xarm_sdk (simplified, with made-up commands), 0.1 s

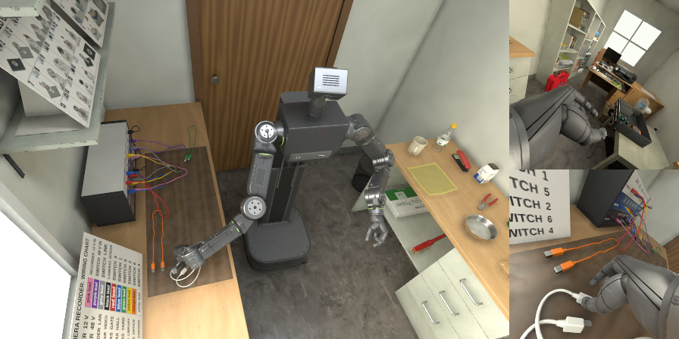R 387 -619 34, 7 -15 -99, -91 -41 0, 12, tips 13 22 105, 13 57 106, 5 37 62, -8 34 55, -18 33 50. L 502 181 202, 56 -74 -37, -76 -64 11, 13, tips 13 -21 104, 13 -57 105, 5 -36 63, -8 -34 55, -18 -33 50. Base. Camera 945 -485 1282, -63 18 -76, 19 98 8
right.set_servo_cartesian([387.4, -618.7, 34.2, 179.8, -9.7, -65.5])
right.set_gripper_position(129)
right.move_thumb(12.8, 21.7, 104.5)
right.move_index(13.1, 56.6, 105.7)
right.move_middle(5.3, 36.6, 62.3)
right.move_ring(-8.1, 34.0, 55.2)
right.move_little(-17.5, 33.2, 49.5)
left.set_servo_cartesian([501.5, 181.1, 201.9, 163.2, -67.0, -34.5])
left.set_gripper_position(136)
left.move_thumb(12.8, -21.2, 104.2)
left.move_index(12.7, -57.1, 105.2)
left.move_middle(5.4, -36.3, 62.6)
left.move_ring(-8.3, -33.9, 55.3)
left.move_little(-18.2, -33.1, 50.1)
base.move(0.0, 0.0, 0.0)

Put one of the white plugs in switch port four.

right.set_servo_cartesian([388.8, -617.6, 32.4, 179.9, -9.7, -65.5])
right.move_thumb(12.9, 21.7, 104.5)
right.move_index(13.0, 55.9, 105.4)
right.move_middle(5.2, 36.4, 62.5)
right.move_ring(-8.1, 33.8, 54.5)
right.move_little(-17.8, 33.2, 49.5)
left.set_servo_cartesian([501.6, 181.2, 201.9, 163.1, -67.0, -34.4])
left.set_gripper_position(141)
left.move_index(12.6, -56.9, 105.2)
left.move_middle(5.3, -37.1, 61.9)
left.move_little(-18.0, -33.3, 49.2)
